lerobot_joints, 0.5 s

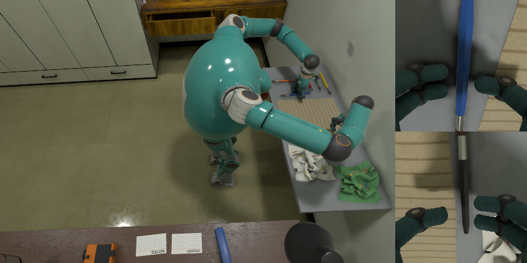R joints 82 53 -76 88 -92 80 -39, 506 -194 885, 0 0 -100, 2 -100 0, 26, tips 0 -22 129, 12 21 131, -12 21 131. L joints 66 44 -65 104 -109 88 -15, 419 115 832, 0 -2 -100, 8 -100 2, 26, tips 0 22 129, 12 -21 130, -12 -21 130. Torso joints 483. Base. Camera -124 -741 1840, -3 53 -85, 100 -2 -5
{"right_j1.pos": 81.7, "right_j2.pos": 53.4, "right_j3.pos": -76.1, "right_j4.pos": 88.3, "right_j5.pos": -92.4, "right_j6.pos": 80.2, "right_j7.pos": -39.5, "right_grip.pos": 21, "right_thumb_x.pos": 0.0, "right_thumb_y.pos": -22.4, "right_thumb_z.pos": 129.4, "right_index_x.pos": 11.5, "right_index_y.pos": 20.9, "right_index_z.pos": 131.0, "right_middle_x.pos": -11.5, "right_middle_y.pos": 20.9, "right_middle_z.pos": 131.0, "left_j1.pos": 66.1, "left_j2.pos": 44.5, "left_j3.pos": -64.5, "left_j4.pos": 104.2, "left_j5.pos": -109.3, "left_j6.pos": 87.9, "left_j7.pos": -15.3, "left_grip.pos": 21, "left_thumb_x.pos": 0.0, "left_thumb_y.pos": 22.3, "left_thumb_z.pos": 129.2, "left_index_x.pos": 11.5, "left_index_y.pos": -21.1, "left_index_z.pos": 130.4, "left_middle_x.pos": -11.5, "left_middle_y.pos": -21.1, "left_middle_z.pos": 130.4, "t1.pos": 482.9, "forward.pos": 0.0, "left.pos": 0.0, "turn_left.pos": 0.0}

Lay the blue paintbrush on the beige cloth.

{"right_j1.pos": 81.7, "right_j2.pos": 53.4, "right_j3.pos": -76.1, "right_j4.pos": 88.3, "right_j5.pos": -92.4, "right_j6.pos": 80.2, "right_j7.pos": -39.5, "right_grip.pos": 20, "right_thumb_x.pos": 0.0, "right_thumb_y.pos": -22.8, "right_thumb_z.pos": 129.4, "right_index_x.pos": 11.5, "right_index_y.pos": 20.8, "right_index_z.pos": 130.3, "right_middle_x.pos": -11.5, "right_middle_y.pos": 20.8, "right_middle_z.pos": 130.3, "left_j1.pos": 65.9, "left_j2.pos": 44.4, "left_j3.pos": -64.7, "left_j4.pos": 104.0, "left_j5.pos": -109.6, "left_j6.pos": 87.7, "left_j7.pos": -15.3, "left_grip.pos": 15, "left_thumb_x.pos": 0.0, "left_thumb_y.pos": 17.3, "left_thumb_z.pos": 129.1, "left_index_x.pos": 11.5, "left_index_y.pos": -17.0, "left_index_z.pos": 130.2, "left_middle_x.pos": -11.5, "left_middle_y.pos": -15.9, "left_middle_z.pos": 130.6, "t1.pos": 482.9, "forward.pos": 0.0, "left.pos": 0.0, "turn_left.pos": 0.0}
